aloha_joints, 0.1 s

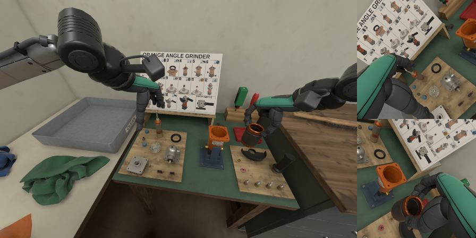R joints 74 86 -54 129 85 -65 19, 443 -258 241, 0 0 -100, 91 42 0, 40, tips 15 18 124, 24 73 125, 6 74 126, -10 43 56, -22 42 51. L joints 102 52 -71 127 75 -84 51, 440 81 296, 0 2 -100, -92 40 0, 96, tips 15 12 123, 21 -106 124, 4 -106 125, -13 -107 122, -28 -104 102. Torso joints 227. Base. Head 0 31. Camera 154 -1 517, 77 0 -64, 0 -100 0
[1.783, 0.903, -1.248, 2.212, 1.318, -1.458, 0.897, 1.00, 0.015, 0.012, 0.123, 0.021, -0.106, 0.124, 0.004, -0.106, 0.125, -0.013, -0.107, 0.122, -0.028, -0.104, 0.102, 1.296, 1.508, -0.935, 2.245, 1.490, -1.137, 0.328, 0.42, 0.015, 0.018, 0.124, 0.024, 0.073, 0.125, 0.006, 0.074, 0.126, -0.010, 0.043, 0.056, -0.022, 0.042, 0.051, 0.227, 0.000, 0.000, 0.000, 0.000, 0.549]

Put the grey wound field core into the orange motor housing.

[1.780, 0.907, -1.248, 2.215, 1.317, -1.455, 0.897, 1.00, 0.015, 0.012, 0.123, 0.021, -0.106, 0.124, 0.004, -0.106, 0.125, -0.013, -0.107, 0.122, -0.028, -0.104, 0.102, 1.408, 1.263, -0.946, 2.179, 1.411, -1.307, 0.444, 0.26, 0.017, 0.043, 0.118, 0.022, 0.061, 0.123, 0.006, 0.062, 0.122, -0.010, 0.042, 0.056, -0.021, 0.042, 0.051, 0.228, 0.000, 0.000, 0.000, 0.001, 0.549]
